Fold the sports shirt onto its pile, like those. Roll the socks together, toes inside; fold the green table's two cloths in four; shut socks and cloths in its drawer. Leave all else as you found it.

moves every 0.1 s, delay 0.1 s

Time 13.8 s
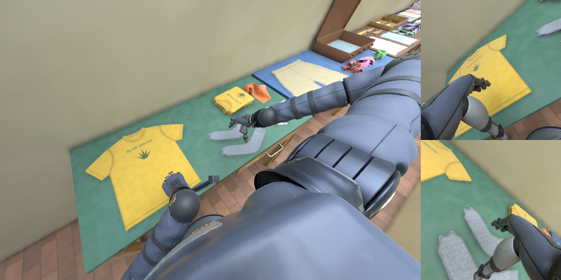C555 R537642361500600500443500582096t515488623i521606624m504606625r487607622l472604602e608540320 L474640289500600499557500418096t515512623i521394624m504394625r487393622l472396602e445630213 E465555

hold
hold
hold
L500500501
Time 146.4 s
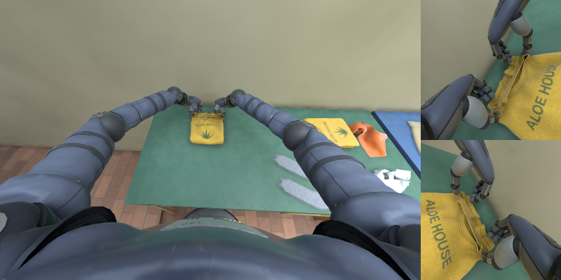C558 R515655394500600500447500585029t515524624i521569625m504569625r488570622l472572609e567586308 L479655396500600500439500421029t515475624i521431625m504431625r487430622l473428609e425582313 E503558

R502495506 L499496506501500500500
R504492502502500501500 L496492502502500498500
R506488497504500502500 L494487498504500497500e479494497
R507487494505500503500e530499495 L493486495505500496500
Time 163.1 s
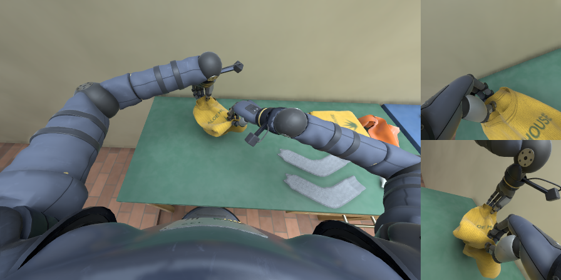C558 R523604336479594527444466575000t516543622i521560626m505556624r487553622l472555609e621580277 L497605370501600495529495404000t516454621i521441625m504446623r488447621l473445609e427563320 E503558

R510491503500490500500 L500491491500490500500
R513488504500488500500 L500488489501488500500e505494502
R513487504500487500500 L500488489500487500500e507491503
R512487504500487500500 L499488490500487500500e506488503
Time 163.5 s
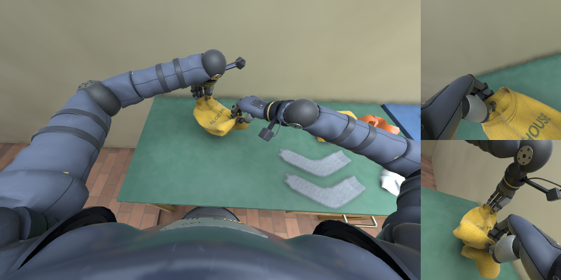C558 R527601338476594524433466566000t516543622i521560626m505556624r487553622l472555609e625573275 L496602366502600496543495410000t516454621i521441625m504446623r488447621l473445609e429562320 E503558

R512488505500487500500 L499488490500487500500e506486503
R512488505500487501500 L499488489500487500500e506483503
R512488505500487501500 L500488489499487500500e507481503
R511490507500485500500 L500490489499485500500e509481503
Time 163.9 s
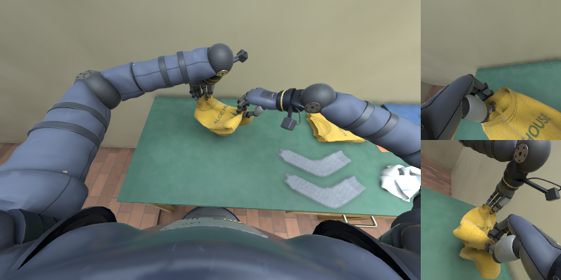C558 R532596340472594519422466552000t516544622i521560626m505556624r487553622l472555609e629566272 L496597362503600496559495420000t516454621i521441625m504446623r488447621l473445609e432557322 E503558

R509491511500483500500 L500491489500484500500e509484502
R508492512500482500500 L499492488500483501500e510482502
R507492513500483500500e496503508 L499492488499483500500e510475501
R507492512500483500500e489505518 L500493488499483500500e510473500
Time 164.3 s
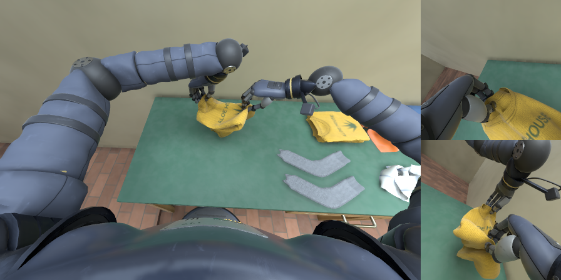C558 R536593344468594512412466532000t516544622i521560626m505556624r487553622l472555609e628565275 L496594357504600497577495436000t516454621i521441625m504446623r488447621l473445609e435549323 E503558

R507491511500483500500e488503519 L500491489500484500500e509474500
R504496506500489500500 L499495493500490501500e506484499
R501497503
L500500499499499500500
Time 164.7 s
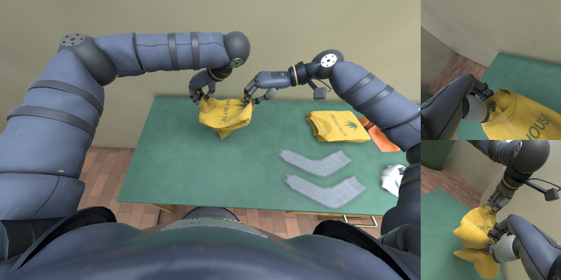C558 R538589347466594506407465515000t517544622i521560626m505556624r487553622l472555609e623565281 L496591353504600498587496451000t516454621i521442625m504446623r488447621l473445609e439539322 E503558

hold
hold
hold
hold
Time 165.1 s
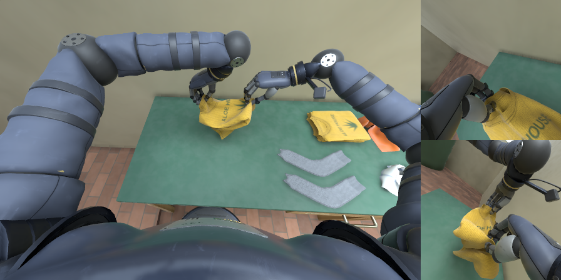C558 R538589348466594506407465515000t517544622i521560626m505556624r487553622l472555609e623565282 L496591353504600497588495452000t516454621i521442625m504446623r488447621l473445609e439539323 E503558

hold
hold
hold
hold
hold
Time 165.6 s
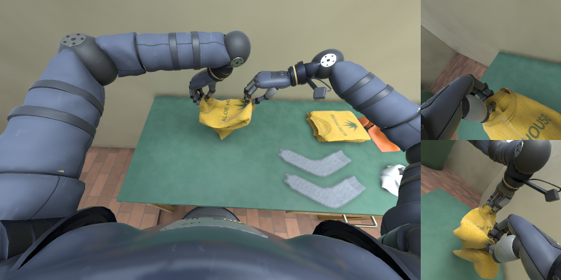C558 R538589348466594506407465515000t517544622i521560626m505556624r487553622l472555609e623565282 L496591353504600497587495452000t516454621i521442625m504446623r488447621l473445609e439539323 E503558

hold
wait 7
R490499506 L490499506e490492498
R480499512 L480499512e482486496
R474499515 L474499515e480483495
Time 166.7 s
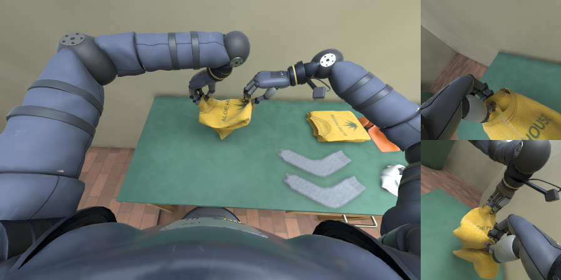C558 R537589349466594506407465515000t517544622i521560626m505556624r487553622l472555609e622566283 L495591354504600497587495452000t516454621i521442625m504446623r488447621l473445609e438538323 E503558

R474499515 L474500515e483484495
R476498515 L475498515e483483494
R477499514 L476498514e484486494
R476499514 L476498514e484490494
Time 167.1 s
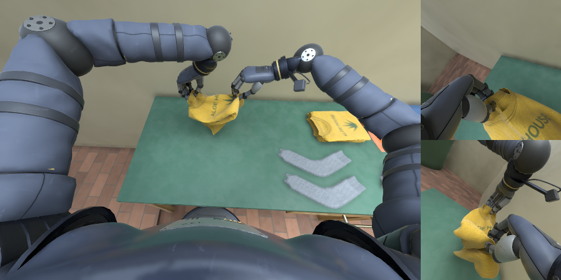C558 R526589355466594505407466515000t517544622i521560626m505556624r487553622l472555609e615566292 L484590360504600497587495452000t516454621i521442625m504446623r488447621l473445609e431531320 E503558

R475498514 L476499514
R475499514 L475499515
R476499514 L475499515
R476499514 L476499514
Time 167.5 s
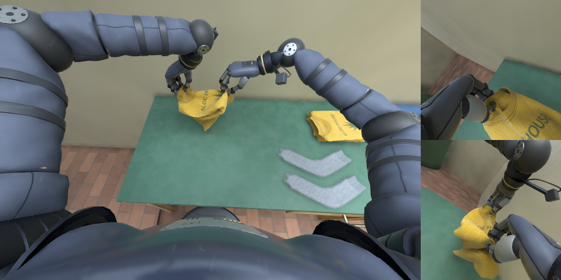C558 R516588361466594505407466515000t517544622i521560626m505556624r487553622l472555609e606566300 L474590367504600497588495452000t516454621i521442625m504446623r488447621l473445609e424528318 E503558

R476498515 L477499514
R476498515 L476499515
R478500513 L478500513
R489505504 L488505505e494500498
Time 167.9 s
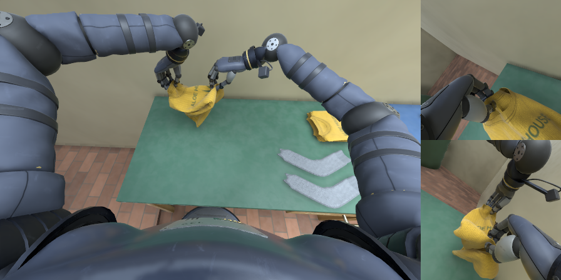C558 R505588367466594505407466515000t517544622i521560626m505556624r487553622l472555609e596565306 L464589373504600497587495452000t516454621i521442625m504446623r488447621l473445609e418529316 E503558

R501510496 L501510496
R509513492e511504493 L509512491
R510513491 L510512490
R508514491 L507513491
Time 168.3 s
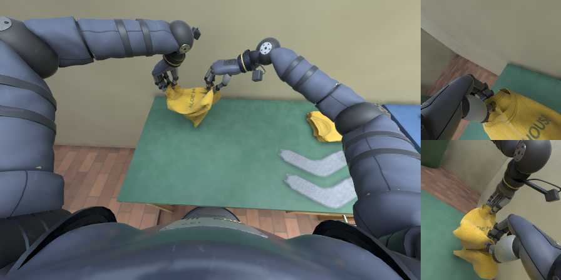C558 R504592367466594506407466515000t517544622i521560626m505556624r487553622l472555609e595567306 L462593373504600497587495452000t516454621i521442625m504446623r488447621l473445609e417531316 E503558

R507514491 L506514491
R509512489 L508513489
R512511486 L512511486
R513511484 L514511484
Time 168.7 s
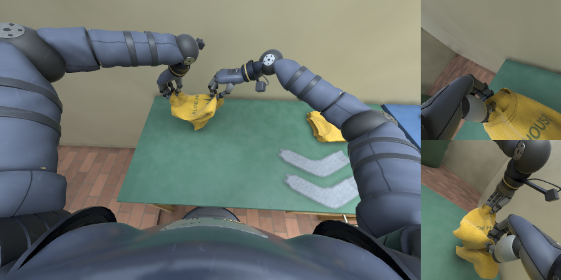C558 R508598363466594506407466515000t517544622i521560626m505556624r487553622l472555609e600570302 L465599369504600497588495452000t516454621i521442625m504446623r488447621l473445609e418533317 E503558

R513511484 L513511484
R512511484 L512511485
R511512484 L511511485
R512512484 L512512484e506502502
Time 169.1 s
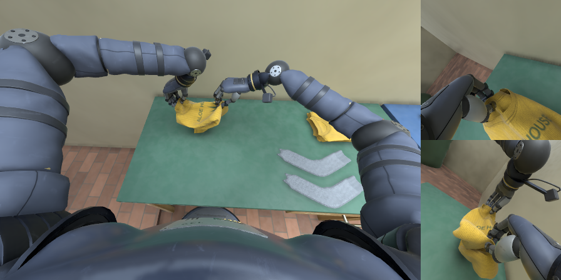C558 R513603357466594506407465515000t517544622i521560626m505556624r487553622l472555609e606573297 L471604362504600497587495452000t516454621i521442625m504446623r488447621l473445609e420536318 E503558

R512512485 L512512484
R512513485 L512513485
R511514485 L511514485
R509515486e511502487 L509515486
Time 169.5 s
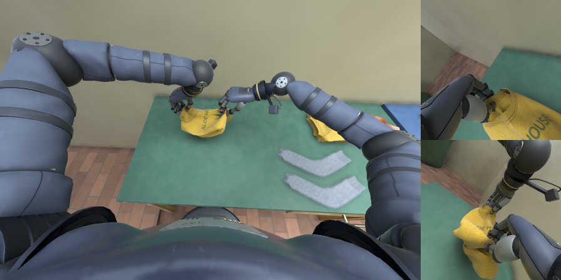C558 R518608350466594506407465515000t517544622i521560626m505556624r487553622l472555609e612575291 L476609356504600498588495452000t516454621i521442625m504446623r488447621l473445609e423538320 E503558

R509515486 L509515486
R510516486 L510516486
R510515485 L510515485
R510515486 L509515485
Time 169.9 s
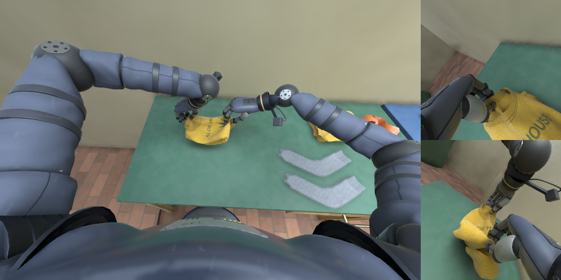C558 R522615344466594506407465515000t517544622i521560626m505556624r487553622l472555609e617577285 L480616350504600497587495452000t516454621i521442625m504446623r488447621l473445609e427542321 E503558

R510515486 L509515486
R510515486 L510516486
R510515485 L510515486
R510515486 L510515485
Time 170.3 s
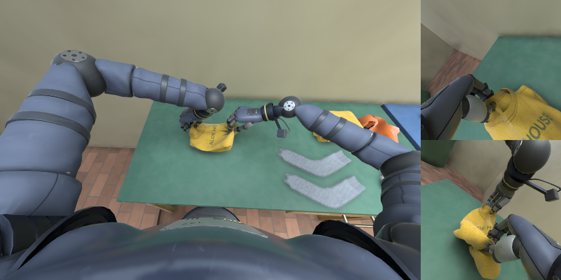C558 R526621338466594506407465515000t517544622i521560626m505556624r487553622l472555609e621579278 L484622344504600497587495452000t516454621i521442625m504446623r488447621l473445609e430546322 E503558

R509515487 L509514486
R505509491 L505509491
L502503497
R500500500 Le500497500
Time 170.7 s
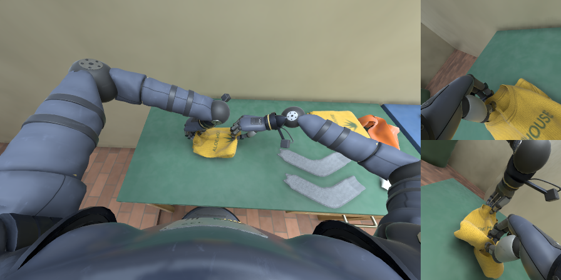C558 R530627333466594506407465515000t517544622i521560626m505556624r487553622l472555609e623580273 L488628338504600498587495452000t516454621i521442625m504446623r488447621l473445609e434551323 E503558

hold
hold
hold
hold
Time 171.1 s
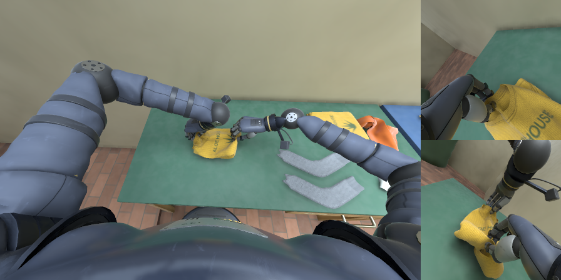C558 R530628333466594506407465515000t517544622i521560626m505556624r487553622l472555609e623581273 L488629338504600497587495452000t516454621i521442625m504446623r488447621l473445609e434551323 E503558

hold
R500499500
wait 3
R502505499500499500500 L501505498
R503510498 L503510497
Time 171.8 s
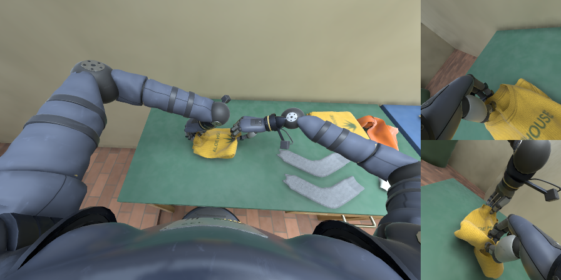C558 R530628333466594506407465515000t517544622i521560626m505556624r487553622l472555609e623581273 L488629338504600497587495452000t516454621i521442625m504446623r488447621l473445609e434551322 E503558

R504512498500499500500 L504513496500499500500
R505512498500499500500 L505512496
R505512497500499500500 L504512495500499500500
R504512497500499500500 L504512495500498500500
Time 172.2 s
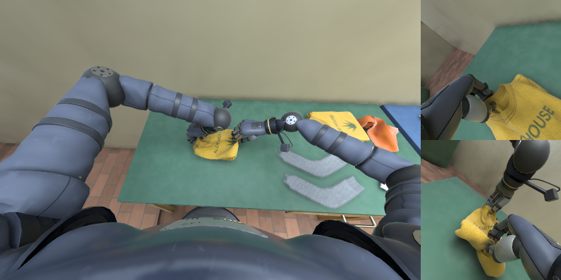C558 R532633332466594505407465513000t517544622i521560626m505556624r487553622l472555609e623583272 L490635337504600497588495453000t516454621i521442625m504446623r488447621l473445609e436555322 E503558

R504512498500498500500 L504512496
R504512498 L504511496
R504510498 L504510497500499500500
R503508499500499499500 L503509497
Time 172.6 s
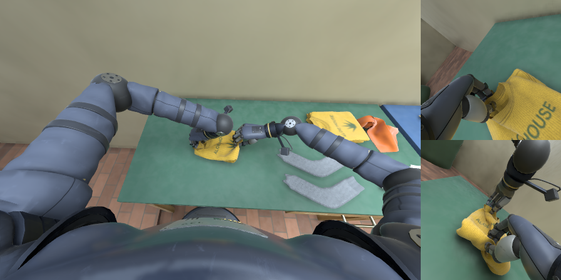C558 R534639331466594504407465512000t517544622i521560626m505556624r487553622l472555609e622585270 L491640335504600498589495454000t516454621i521442625m504446623r488447621l473445609e439559322 E503558

R503508499 L502509497500499499500
R502509499500499500500 L502508497500499499500
R503509499500499500500 L503508498500498500500
R503508499500498500500 L503508497
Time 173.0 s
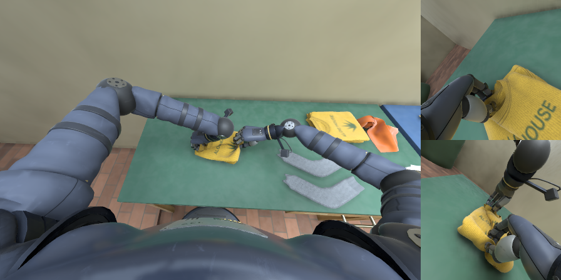C558 R535642331466594504407466510000t517544622i521560626m505556624r487553622l472555609e622586270 L493643334505600498590494456000t516454621i521442625m504446623r488447621l473445609e440562322 E503558

R503508499 L503509497500499500500e507502500
R502508499500499500500 L502508498e506502500
R502505500 L501505499500499500500
hold
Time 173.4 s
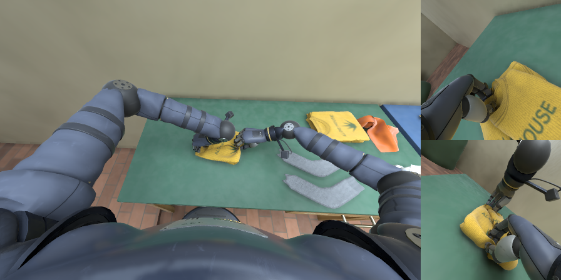C558 R536645330466594503406466509000t517544622i521560626m505556624r487553622l472555609e621588270 L493646333505600498590495457000t516454621i521442625m504446623r488447621l473445609e443563322 E503558

R500500500
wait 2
Lt501491497i499510497
L500501499t500499500i499506499m500499501r500497500l500497500
Lt499511503i500498500m500493502r500492500l499492500
L499501500t499515503i500496500m500492501r500491500l499491500
L499501500t499515503i500495500m500491501r500491500l500493500
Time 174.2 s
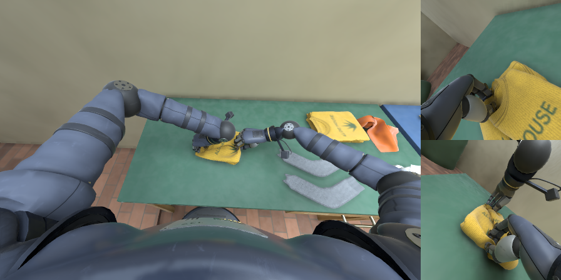C558 R536645330466594503406466509000t517544622i521560626m505556624r487553622l472555609e621588270 L494646333505600498591495458000t516456622i521442625m504445624r488444621l473442609e443563322 E503558

Lt499512502i500495501m500493501r499494500
Lt500509501i500495501r500498500
Lt500507501
Lt500509501i500492501m501493501r500497500l500496500
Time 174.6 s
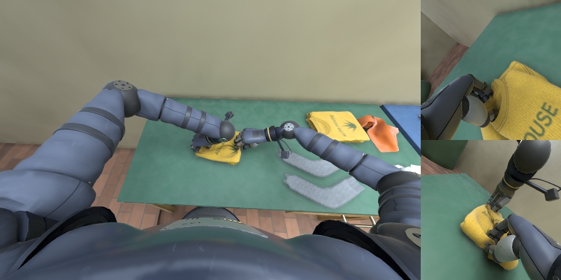C558 R536645330466594503406466509000t517544622i521560626m505556624r487553622l472555609e621588270 L493646333505600498591495458017t515470624i521439625m504437625r487436621l473436609e443563322 E503558

L499500500t500508501i500492501
Lt500507500i500492500l500496500
Lt500504500i500494500m500497500
Lt500506499i500492500m500494500r500496500l500495500
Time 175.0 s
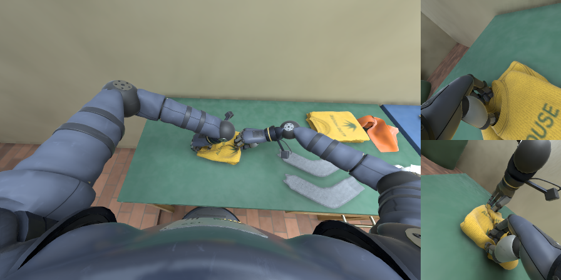C558 R536645330466594503406466509000t517544622i521560626m505556624r487553622l472555609e621588270 L493646333505600498591495458030t515477625i521432625m505431626r487433621l473432609e443563322 E503558

L499500500i500492500
L498500500t500509499i500489500m500490500r500493500l500493500
Li500491500
L498496500m499493500
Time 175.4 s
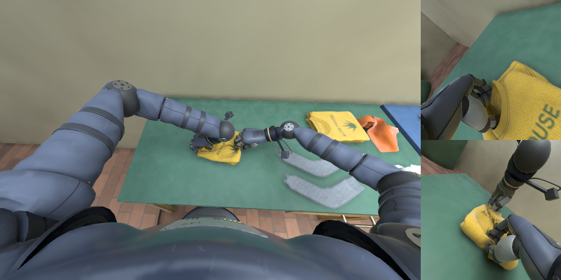C558 R536645330466594503406466509000t517544622i521560626m505556624r487553622l472555609e621588270 L493646333505600498591495458042t515482624i521425625m505426625r487429621l472427609e442563322 E503558

L497489500t500494500i500501500m499501500r500503500l500503500
L496483500t501484499i500508500m500506500
L495481500t501476497i500513499m500510499
L495481500t501479496i500512499
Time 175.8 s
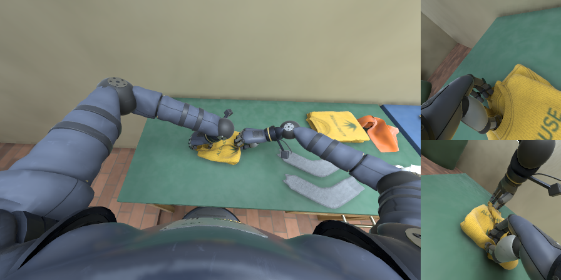C558 R536645330466594503406466509000t517544622i521560626m505556624r487553622l472555609e621588269 L492642333505600498591495458043t515481624i521423625m504423625r487428621l472426609e440561322 E503558

L496481500t499508501i500498500m500499500r500496500l500496500
L495485500500504500500t499515503i500494501
L494491501500510500500
L493496501501514501500t500507501r500498500e490488500
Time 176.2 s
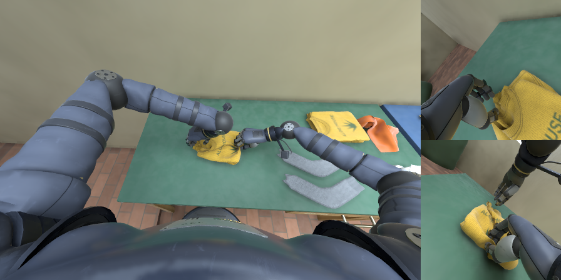C558 R536645330466594503406466509000t517544622i521560626m505556624r487553622l472555609e621588269 L490634333505600498590495456032t515474623i521428625m504427625r487426621l472424609e437556322 E503558

L492497500501516501500i500499500l500499500e491486500
L492496500501516500500e487488499
Re501497501 L493496500501516500500
L493496500500516501500t500501500m500499500
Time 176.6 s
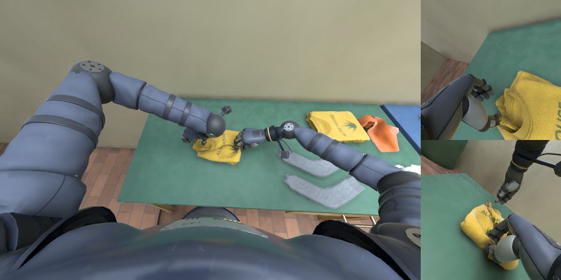C558 R536645330466594503406466509000t517544622i521560626m505556624r487553622l472555609e621588270 L486632333504600498578496437040t515481624i521425625m504425625r487425621l472423609e432551322 E503558

L492496501500516501500
L492497500501516500500
L493497500501516500500
L493496500501516500500i500499500r500499500l500499500
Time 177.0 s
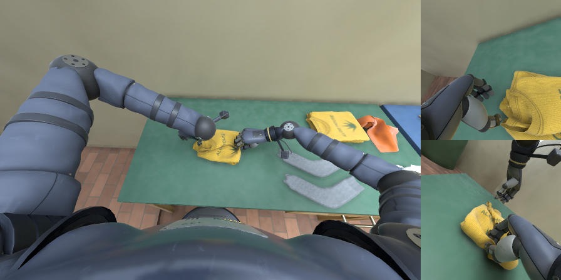C558 R536646330466594503406466509000t517544622i521560626m505556624r487553622l472555609e621587270 L483631333502600498560497420042t515482624i521425625m504425625r487425621l472423609e426547321 E503558

L492496500501515500500
L492496501501515500500t500501500
L492497500500516501500e484489494
L493496500500516501500i500499500m500499500l500499500e484487494
